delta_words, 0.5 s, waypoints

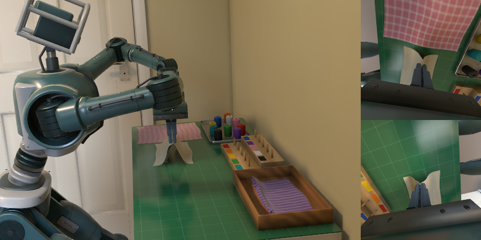R -56 495 1649, 0 100 0, -100 0 -4, 2. L -65 497 1863, 0 100 0, 100 0 5, 2. Base. Camera 582, -1 25 97, 100 6 0

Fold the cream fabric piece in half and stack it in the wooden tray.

R right 3 up 42 near 6 tipaway 0 close 2 L right 4 up 42 near 6 close 2 B500500500
